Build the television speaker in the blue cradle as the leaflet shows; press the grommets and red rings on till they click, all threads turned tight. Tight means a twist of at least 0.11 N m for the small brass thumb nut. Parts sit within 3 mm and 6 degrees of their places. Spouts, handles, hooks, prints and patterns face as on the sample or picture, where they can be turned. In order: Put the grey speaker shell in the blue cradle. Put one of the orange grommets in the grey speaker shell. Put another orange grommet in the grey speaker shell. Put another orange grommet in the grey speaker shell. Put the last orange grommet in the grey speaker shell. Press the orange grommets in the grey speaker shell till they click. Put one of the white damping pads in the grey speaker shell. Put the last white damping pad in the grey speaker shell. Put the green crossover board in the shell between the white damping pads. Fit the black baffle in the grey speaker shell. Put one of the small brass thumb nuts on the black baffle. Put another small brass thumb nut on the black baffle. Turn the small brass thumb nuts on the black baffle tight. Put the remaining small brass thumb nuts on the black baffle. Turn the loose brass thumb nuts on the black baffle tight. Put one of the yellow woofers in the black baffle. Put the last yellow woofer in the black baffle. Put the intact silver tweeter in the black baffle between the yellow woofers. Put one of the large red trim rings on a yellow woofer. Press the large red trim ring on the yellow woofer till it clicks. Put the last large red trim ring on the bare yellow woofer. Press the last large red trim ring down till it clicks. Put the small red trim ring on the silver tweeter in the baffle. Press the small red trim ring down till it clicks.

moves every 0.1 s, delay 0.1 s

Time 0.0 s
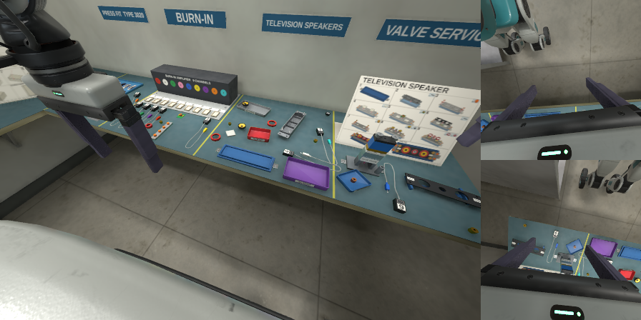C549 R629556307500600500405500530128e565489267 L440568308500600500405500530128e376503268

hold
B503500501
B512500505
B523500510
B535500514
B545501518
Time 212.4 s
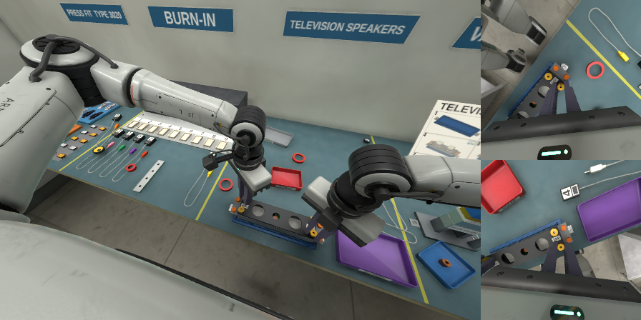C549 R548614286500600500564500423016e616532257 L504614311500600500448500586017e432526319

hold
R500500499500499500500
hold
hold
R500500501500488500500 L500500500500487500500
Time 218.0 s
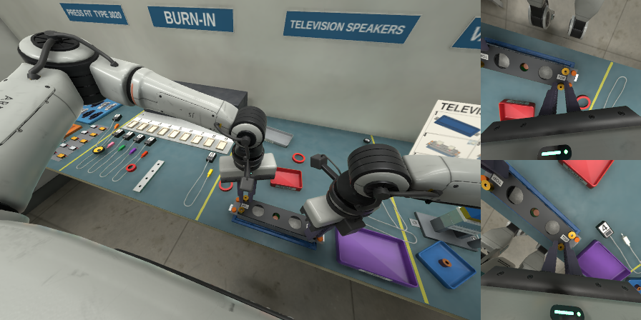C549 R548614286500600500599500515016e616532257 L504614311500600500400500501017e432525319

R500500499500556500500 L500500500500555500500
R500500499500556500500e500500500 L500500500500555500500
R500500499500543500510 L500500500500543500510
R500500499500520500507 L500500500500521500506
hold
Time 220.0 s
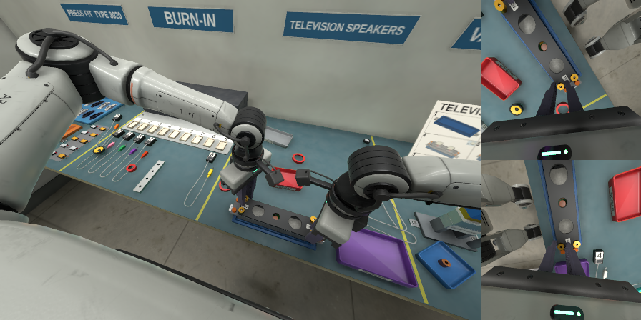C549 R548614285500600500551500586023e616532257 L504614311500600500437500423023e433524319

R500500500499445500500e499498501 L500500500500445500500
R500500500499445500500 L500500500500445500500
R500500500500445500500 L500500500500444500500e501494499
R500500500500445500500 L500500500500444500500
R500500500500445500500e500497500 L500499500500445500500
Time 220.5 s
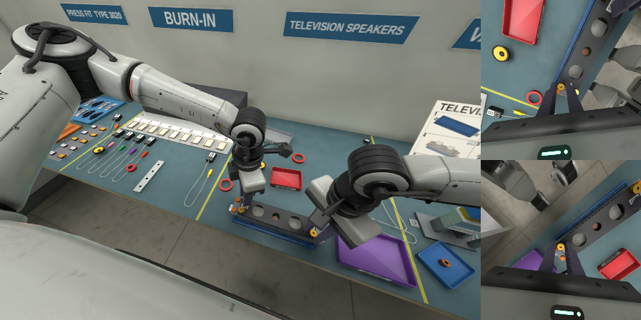C549 R548614285500600500451500587023e616532257 L504614311500600500536500407023e433522319

R500500500500445500500 L500500500500445500500
R500500500500445500500 L500500500500445500500
R500500500500445500500e500498500 L500500500500445500500e502493499
R500500500500445500500 L500500500500445500500
R500500500500444500500 L500500500500445500500
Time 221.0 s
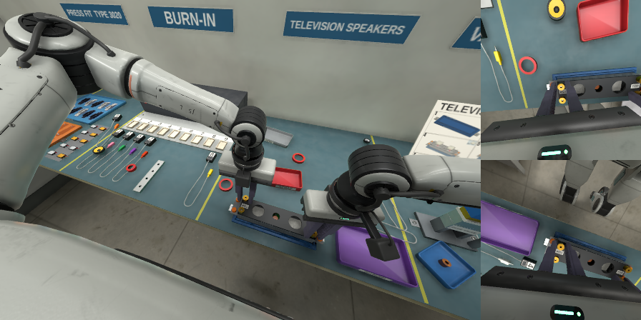C549 R548614285500600500400500501023e616531257 L504614311500600500599500484023e434520318

R500500500500457500500 L500501500500457500500
R500500500500480500500 L500500500500480500500
R500500500500495500500
L500500500500500500500
R500500500500500500490 L501500500500500500491
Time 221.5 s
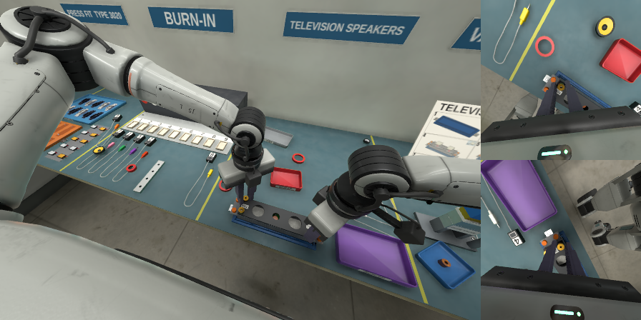C549 R548614285500600500417500444023e616531257 L504615311500600500591500542023e434519318

hold
L500500500
R500501500
hold
hold
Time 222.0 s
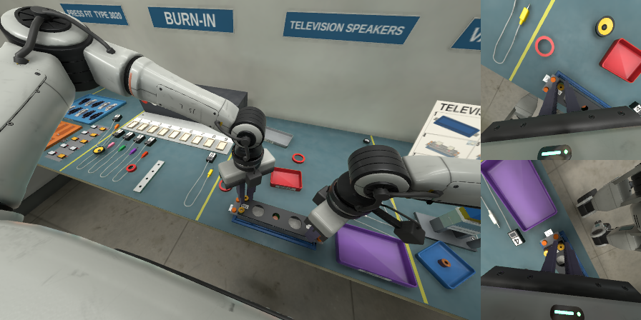C549 R548614286500600500417500444016e616531257 L504615311500600500590500543017e434519318

R500500500500513500496 L500500500501513500500
R500500500500535500500e498497501 L500500500501535500495
R500500500500550500500 L500500500500550500500
R500500500500554500500 L500500500500554500500e500502500
R500500500500555500500 L500500500500555500500
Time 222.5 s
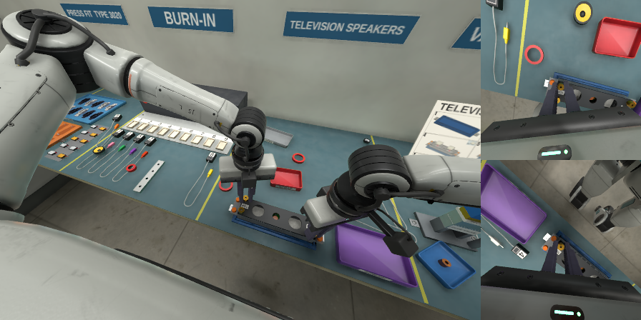C549 R548614286500600500401500486016e616531257 L504614311500600500600500499016e434520318

R500500500500556500500 L500500500500555500500
R500500500500543500500 L499500500500542500500
R500500500500520500500 L499500500500520500500
hold
hold
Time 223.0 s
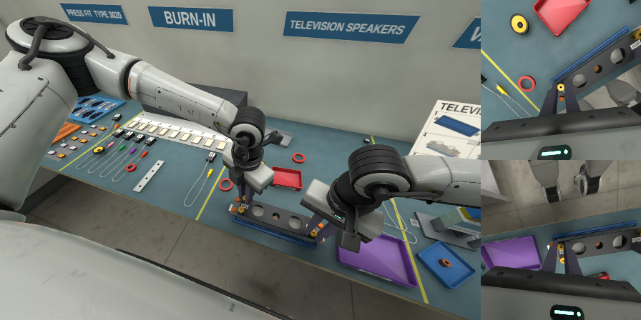C549 R548614286500600500421500561016e616532257 L504614311500600500569500427016e433521319

R500500500500523500500e500497500 L500500500500523500500
R500500500500547500500 L500500500500547500500
R500500500500555500500 L500500500500555500500e500501500
R500500500500555500500 L500500500500555500500
R500500500500555500500e500498500 L500500500500555500500
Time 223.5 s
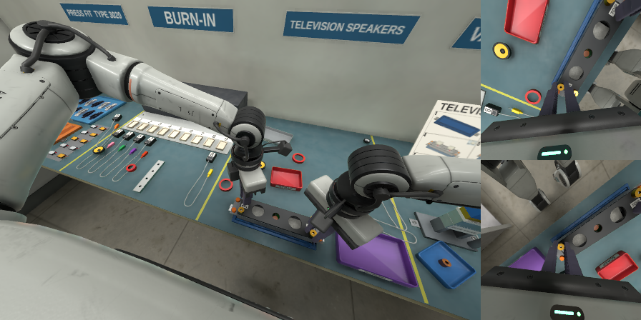C549 R548614286500600500466500594016e616531257 L504614311500600500520500402016e433522319

R500500500500555500500 L500500501501555500500
R500500500500555500500 L500500501501555500500
R501500499500555500500 L500500500500555500500
R501500499500555500500 L500500500500555500500e502500500
R500500500500555500500 L500500501501555500500
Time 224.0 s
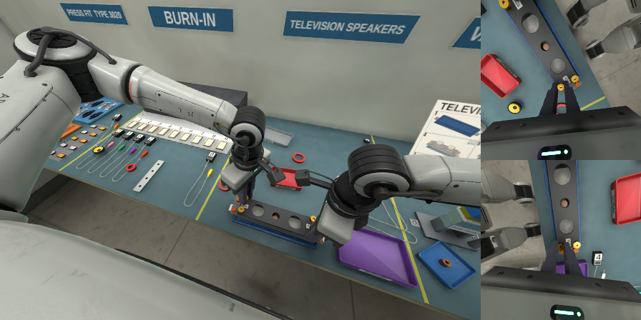C549 R548614286500600500564500577016e616532257 L504614311500600500425500434016e432525319

R500500500500555500500e499499501 L500500501501555500500
R500500500500555500500 L500500501500555500500
R500500500500556500500 L500500501500555500500
R500500500500556500500 L500500501501556500500
R500500500500555500500e501499499 L500500501501556500500
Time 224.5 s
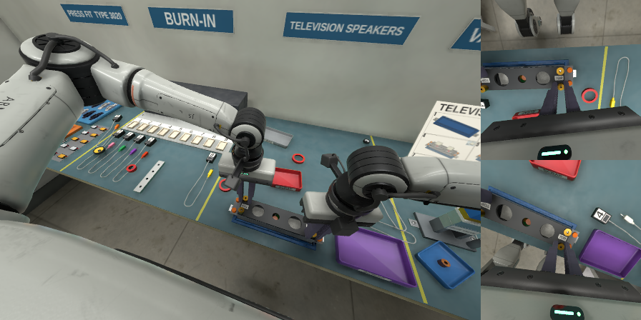C549 R548615286500600500599500483016e616533257 L504615311500600499405500531016e432526320

R500500500500551500510 L500500501501551500510e499501500
R500500500500532500507 L500500501500532500507
R500500500500511500500
hold
R500500500500496500500 L500500499501496500500
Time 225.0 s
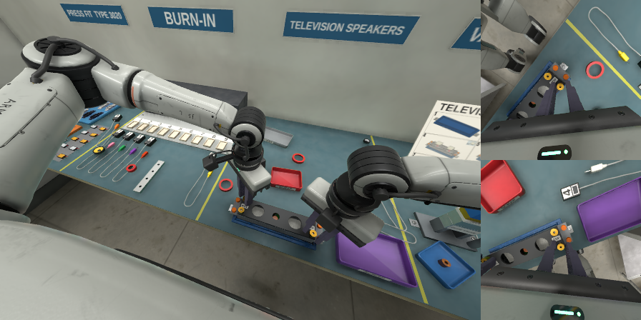C549 R548615286500600500564500423026e616533257 L504615311500600500448500586023e432527320

R500500500500477500500 L500500499501477500500
R500500500500456500500 L500500500500456500500e502495499
R500500500500446500500 L500500500499446500500
R500500499500445500500 L500499500500445500500
R500500499500445500500e500497500 L500500500500445500500
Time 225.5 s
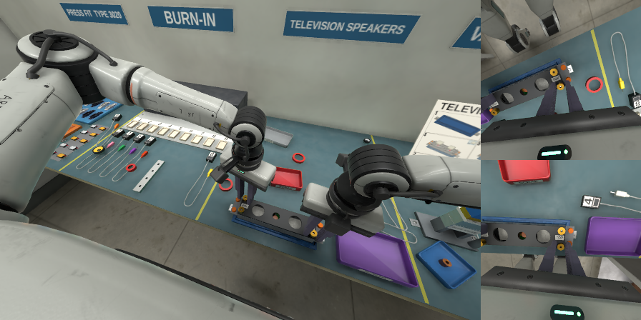C549 R548614286500600500595500469023e616532257 L504614311500600500411500546023e432525319

R500500500500445500500 L500500500500445500500
R500500501500445500500 L500500500500445500500
R500500500500445500500 L500501500500445500500
R500500500500445500500e500498500 L500500500500445499500e500496499
R500500500500445500500 L500500499500445499500
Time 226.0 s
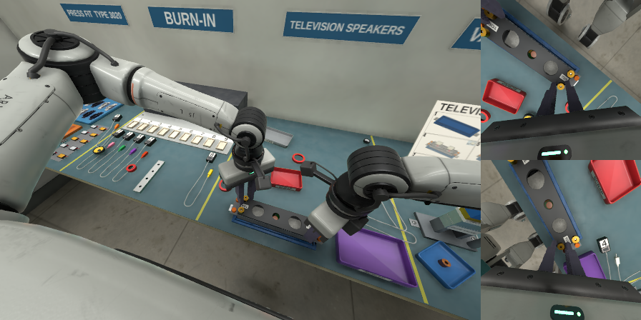C549 R548614285500600500575500566023e616533257 L504615311499600500416500446023e433525319

R500500500500445500500 L500500500500445500500
R500500500500445500500 L500500500500444500500
R500500500500444500500e499497500 L500500500500444500500e502495499
R500500500499444500500 L500500500500445500500
R500500500499445500500 L500500500500445500500
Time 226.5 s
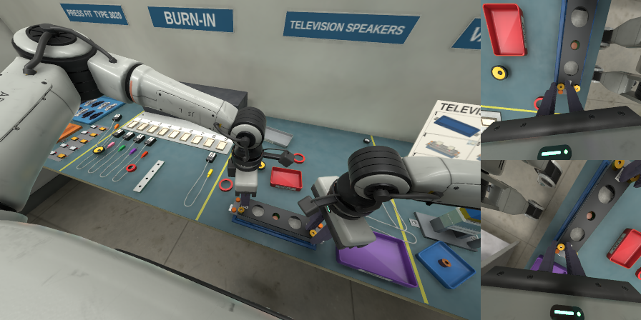C549 R548614285500600500480500598023e616532257 L504614311500600500505500400023e433523319

R500500500500445500500 L500500500500445500500
R500500500500445500500e500497500 L500500500500445500500e502493499
R500500500500445500500 L500499500500445500500
R500500500500445500500 L500500500500445500500
R500500500500445500500 L501500500500445500500
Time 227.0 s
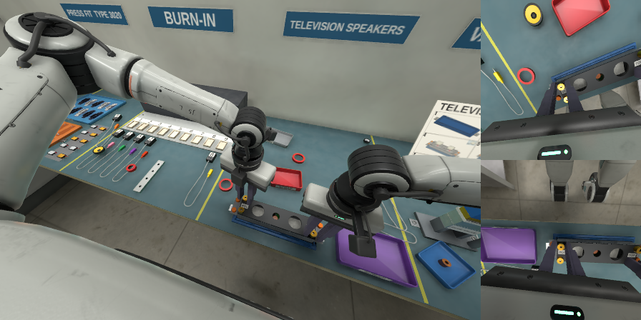C549 R548614285500600500405500532023e616531257 L504614311500600500589500454023e434520319

R500500500500445500500e500497500 L500500500500445500500
R500500500500449500500 L500500500500449500500
R500500500500468500500 L500500500500468500500
R500500500500489500500 L500500500
L500500500500498500500
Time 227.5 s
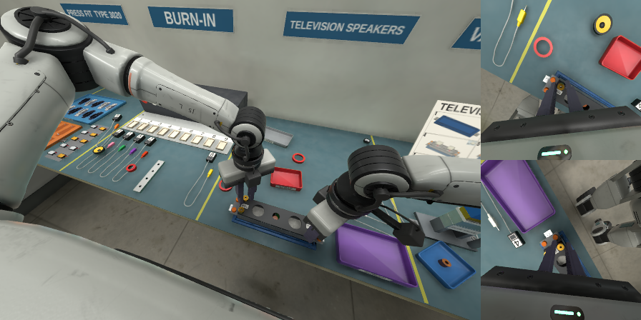C549 R548614285500600500416500445023e616531257 L504614311500600500591500541023e434519318

R500500500500500500490 L500500500500500500490
hold
hold
hold
hold
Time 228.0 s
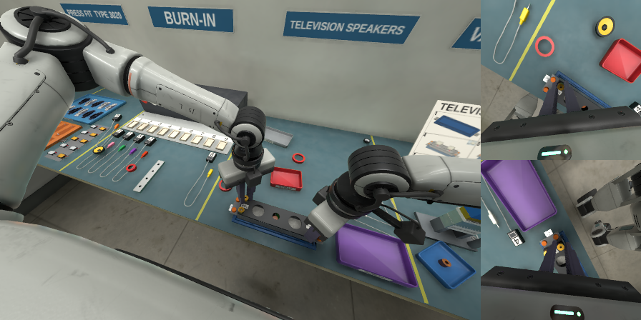C549 R548614285500600500417500444017e616531257 L504614311500600500590500543017e434519318

hold
R500500500500504500496 L500501500500504500496
R500500500500523500500 L500501500500523500500
R500500500500544500500 L500501500500544500500e501500500
R500500500500553500500 L500501500500553500500
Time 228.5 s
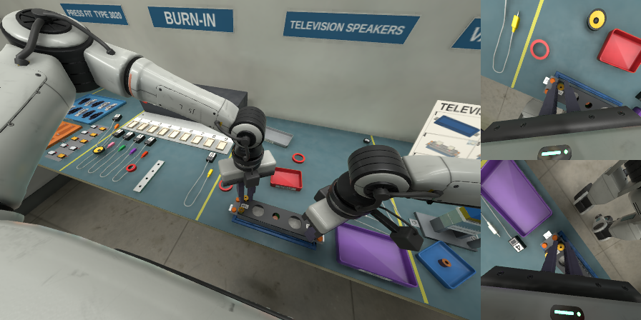C549 R548614285500600500406500466016e616531257 L504614311500600500598500520017e434519318

R500500500500555500500e500499500 L500501500500555500500
R500500500500555500500 L500501500500555500500
R500500500500555500500 L500500500500555500500
R500500500500555500500e500501500 L500500500500555500500
R500500500500556500500 L500500500500555500500
